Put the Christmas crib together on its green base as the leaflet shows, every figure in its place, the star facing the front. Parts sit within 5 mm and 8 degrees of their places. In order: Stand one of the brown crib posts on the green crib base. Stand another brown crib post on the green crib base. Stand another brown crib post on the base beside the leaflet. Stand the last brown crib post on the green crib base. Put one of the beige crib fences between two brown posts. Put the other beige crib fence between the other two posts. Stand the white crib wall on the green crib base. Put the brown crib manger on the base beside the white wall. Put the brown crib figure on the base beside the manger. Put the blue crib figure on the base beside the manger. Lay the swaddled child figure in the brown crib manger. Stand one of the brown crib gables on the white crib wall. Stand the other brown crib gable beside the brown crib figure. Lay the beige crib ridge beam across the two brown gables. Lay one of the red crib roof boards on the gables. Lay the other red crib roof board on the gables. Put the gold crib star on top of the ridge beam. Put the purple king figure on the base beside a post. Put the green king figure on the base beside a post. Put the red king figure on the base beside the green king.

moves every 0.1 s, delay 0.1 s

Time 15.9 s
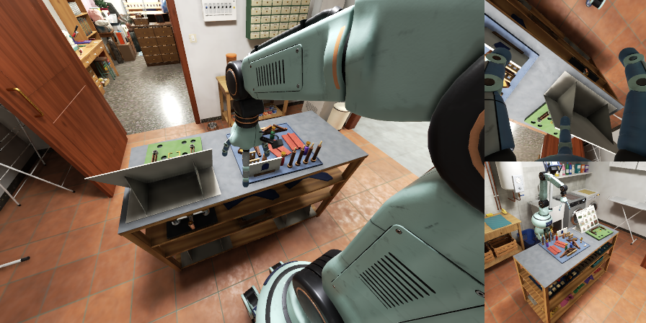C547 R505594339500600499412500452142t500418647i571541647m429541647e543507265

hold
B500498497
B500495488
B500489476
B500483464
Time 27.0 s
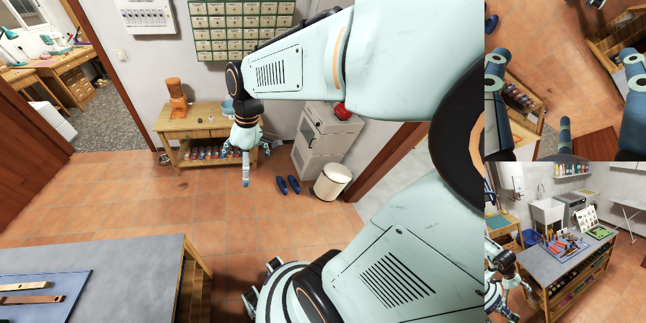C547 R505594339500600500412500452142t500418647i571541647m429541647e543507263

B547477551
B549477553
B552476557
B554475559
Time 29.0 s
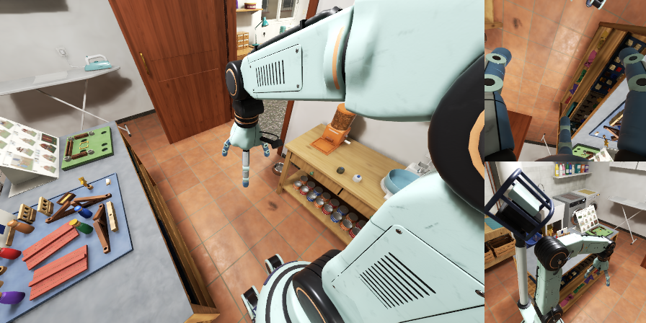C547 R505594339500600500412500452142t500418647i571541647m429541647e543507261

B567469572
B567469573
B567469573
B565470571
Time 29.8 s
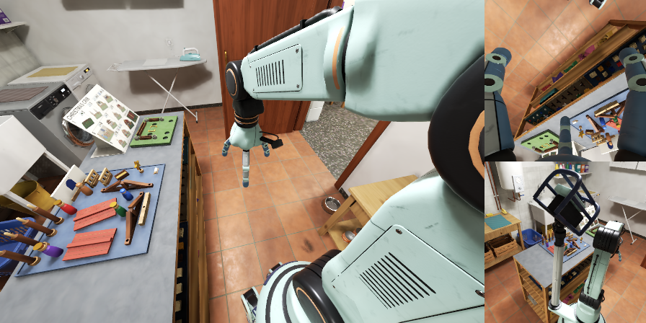C547 R505594339500600500412500452142t500418647i571541647m429541647e543507262

B559472565
B556473561
B554474559
B553475558
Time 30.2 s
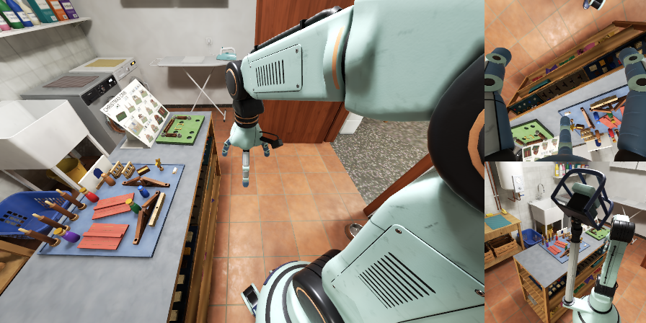C547 R505594339500600500412500452142t500418647i571541647m429541647e543507262

B550476555
B548477552
B546478550
B543479547
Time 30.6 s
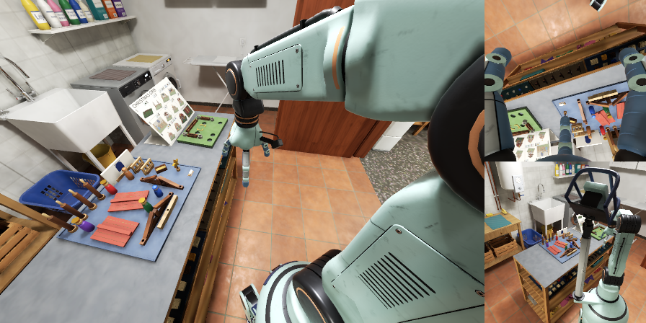C547 R505594339500600499412500452142t500418647i571541647m429541647e543507262

B540480545
B538481542
B535483538
B532484535
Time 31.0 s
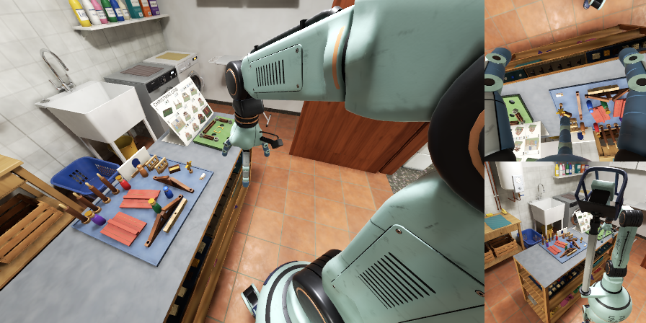C547 R505594339500600499412500452142t500418647i571541647m429541647e543507263

B529485532
B526486529
B523488526
B520490522
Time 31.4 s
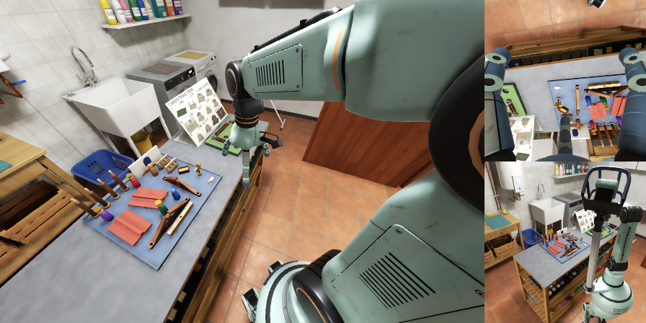C547 R505594339500600499412500452142t500418647i571541647m429541647e543507263

B517492518
B513493515
B510494512
B507496508
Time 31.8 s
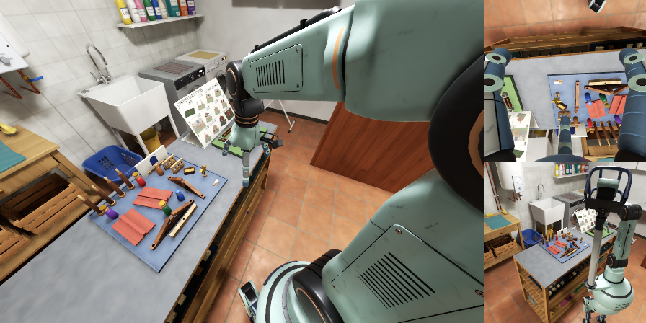C547 R505594339500600499412500452142t500418647i571541647m429541647e544507265

B504498504
B502498504
B504495511
B509489524
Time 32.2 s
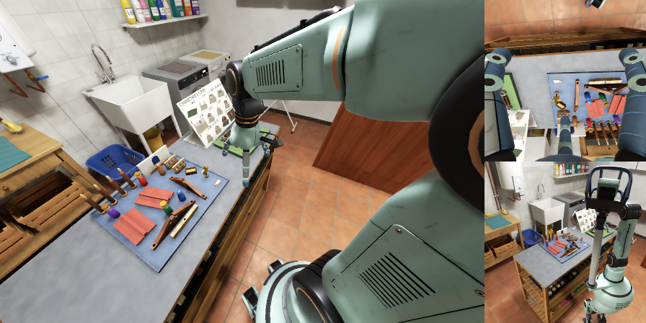C547 R505594339500600499412500452142t500418647i571541647m429541647e544507265

B514483537
B518478549
B522474559
B525471566
